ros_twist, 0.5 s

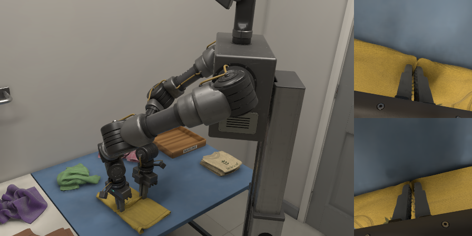R 391 -52 819, 7 8 -99, -80 59 -1, 7. L 464 46 820, -6 -8 -100, 80 -59 0, 6. Base. Camera 135 1158 1755, 9 -91 -41, -99 -12 4

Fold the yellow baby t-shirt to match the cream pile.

right_twist: {linear: {x: 0.000, y: 0.000, z: 0.068}, angular: {x: -0.04, y: -0.04, z: 0.00}}
right_gripper: {position: 0.008}
left_twist: {linear: {x: 0.000, y: 0.003, z: 0.067}, angular: {x: -0.04, y: -0.03, z: 0.00}}
left_gripper: {position: 0.001}
cmd_vel: {linear: {x: 0.000, y: 0.000}, angular: {z: 0.000}}
